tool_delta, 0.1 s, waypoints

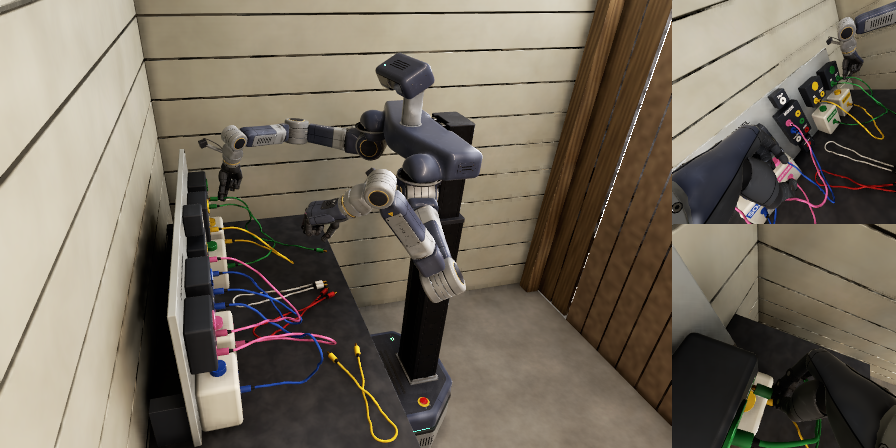R -393 784 1513, -19 88 -43, -11 41 90, 0, tips 14 37 125, 24 51 126, 6 52 127, -10 40 59, -21 40 54. L -34 626 1012, -18 96 21, 95 22 -20, 12, tips 15 -28 124, 16 -66 125, 6 -44 75, -10 -40 66, -21 -39 59. Base. Camera 1014, 1 51 86, 100 -2 0

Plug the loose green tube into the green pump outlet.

R514497505501500499499t508548472i491475487m497476484r500501498l500501499 L499499501500500500499t500500500i500500500m500500500r500500499l501500499 B500500500
